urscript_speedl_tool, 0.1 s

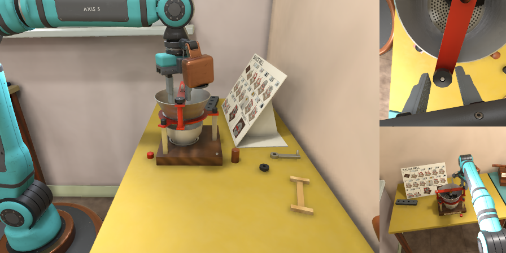R -33 232 675, -1 100 0, 91 1 42, 39. Base. Camera 455, -1 43 90, 100 2 0

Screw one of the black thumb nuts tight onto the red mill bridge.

speedl(in_tool([0.002, 0.001, 0.003, -0.03, 0.00, -0.66]), a=5)
rq_move(178)
set_base([0.000, 0.000, 0.00])
